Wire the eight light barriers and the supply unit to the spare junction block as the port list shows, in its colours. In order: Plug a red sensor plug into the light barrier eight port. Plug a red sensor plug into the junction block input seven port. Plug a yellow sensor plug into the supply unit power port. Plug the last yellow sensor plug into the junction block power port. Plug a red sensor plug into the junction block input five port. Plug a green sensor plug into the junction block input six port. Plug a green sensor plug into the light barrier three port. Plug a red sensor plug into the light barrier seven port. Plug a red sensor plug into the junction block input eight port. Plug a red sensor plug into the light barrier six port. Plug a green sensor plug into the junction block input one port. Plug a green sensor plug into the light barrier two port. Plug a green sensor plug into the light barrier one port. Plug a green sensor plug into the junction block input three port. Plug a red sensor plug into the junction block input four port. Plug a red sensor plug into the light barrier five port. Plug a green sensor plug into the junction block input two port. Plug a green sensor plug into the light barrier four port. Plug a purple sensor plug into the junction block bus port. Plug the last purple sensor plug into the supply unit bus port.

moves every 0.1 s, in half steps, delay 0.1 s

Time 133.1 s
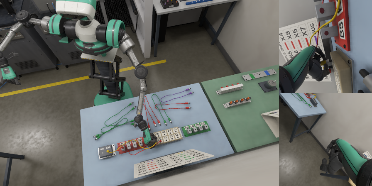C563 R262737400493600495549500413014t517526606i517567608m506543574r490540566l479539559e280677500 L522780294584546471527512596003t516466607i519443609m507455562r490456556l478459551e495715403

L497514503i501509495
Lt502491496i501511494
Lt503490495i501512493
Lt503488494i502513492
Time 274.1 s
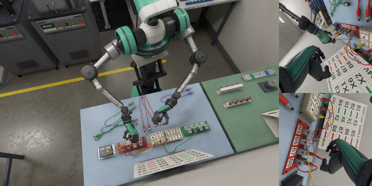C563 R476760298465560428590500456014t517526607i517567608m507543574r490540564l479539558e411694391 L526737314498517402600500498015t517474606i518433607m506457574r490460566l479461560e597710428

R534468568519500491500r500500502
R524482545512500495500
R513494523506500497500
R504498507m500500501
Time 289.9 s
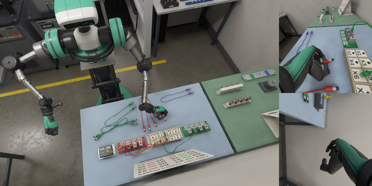C563 R339755307454568443578500437014t517527607i517567608m507543575r490540566l478539559e286690405 L537782342530587460420500440003t518467606i518442608m506455563r490457556l478458550e501731430

L496486504510514505500
L494472508519526510500
L492462512529538514500
L491450514536550516500t500495498
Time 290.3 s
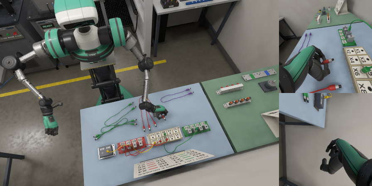C563 R339755307454568443578500437014t517527607i517567608m507543575r490540566l478539559e286690405 L536778343520592465413501451003t518467606i518442608m506455563r490457556l478458550e506728433

L486446515539558513500t501494497i502509495
L485444516541560509500t501492496i502510494
L482444516541560507500t501491495i502511493
L482444516540560502500t501490495i503512493e534462508
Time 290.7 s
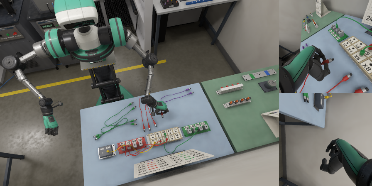C563 R339755307454568443578500437014t517527607i517567608m507543575r490540566l478539559e286690405 L532767348503599488400502491003t518466606i518442608m506455563r490457556l478458550e514721437

L481446517537560499500t500491496i502511494e532462509
L482446519534560493500t500493497i500510495
L481446517532560490500t501494497i496508495
L481446517528560489500t502495498i501507496
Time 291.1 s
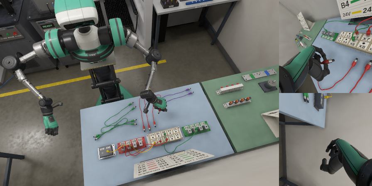C563 R339755307454568443578500437014t517527607i517567608m507543575r490540566l478539559e286690405 L528756352506599512406501534003t517466606i518442608m506455563r490457556l478458550e520714439

L479448519523560487500t501496498
L480446520521560487500
L480446520518560484500t501494497i501508496
L479446519515560484500t501493496i501509495
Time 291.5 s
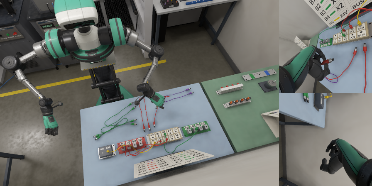C563 R339755307454568443578500437014t517527607i517567608m507543575r490540566l478539559e286690405 L525745357523595522429501571003t518467607i519442608m506455563r490457556l478458550e525708445

L479446519511560485500t501494497i501508496
L479446519509558486500t500495497i501507496
L480446520506558486500t501493497i502508496
L482446519503560489500t501492496i502509495
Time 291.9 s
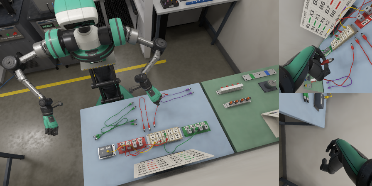C563 R339755307454568443578500437014t517527607i517567608m507543575r490540566l478539559e286690405 L521734360543589515465501594003t519467606i518442608m506455563r490457556l478458550e530699454

L482446519503560492500t500493497
L482446519502560493500t500492496
L482444519500560494500t501491495i502511494
L482438519499556496500t501489495i502512493
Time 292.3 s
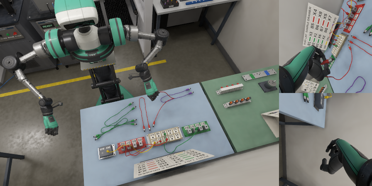C563 R339755307454568443578500437014t517527607i517567608m507543575r490540566l478539559e286690405 L517723363552585496508500600003t518467606i519442608m506455563r490457556l478458550e532686467

L482432519497552497500t501488494i501513492
L482420519496542496500i500513492
L482406519497532494500t502488494
L481392517496522493500
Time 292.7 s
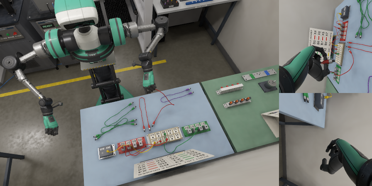C563 R339755307454568443578500437014t517527607i517567608m507543575r490540566l478539559e286690405 L513708367551583477541500591002t517466606i521443608m506455563r490457556l478458550e531673478

L484382515495516491500
L486376515493512490500
L489376512493510490500
L492376509492510491500e513542427
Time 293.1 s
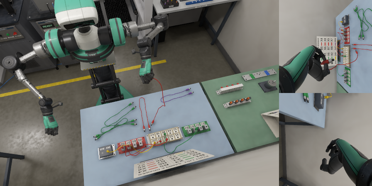C563 R339755307454568443578500437014t517527607i517567608m507543575r490540566l478539559e286690405 L510684370554578468552499585003t518466606i519443608m506455563r490457556l478458550e532676474

L494378505492510491500e509536406
L497388503493510490500
L497404503495508491500
L499428501496506493500
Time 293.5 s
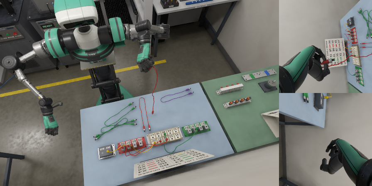C563 R339755307454568443578500437014t517527607i517567608m507543575r490540566l478539559e286690405 L509660371556572459559500581003t518466606i519443608m506455563r490457556l478458550e532680456

L499452501
L500478500499500499500t503490495i502510494
Lt503494497i501507496
Lt502495498i500506497
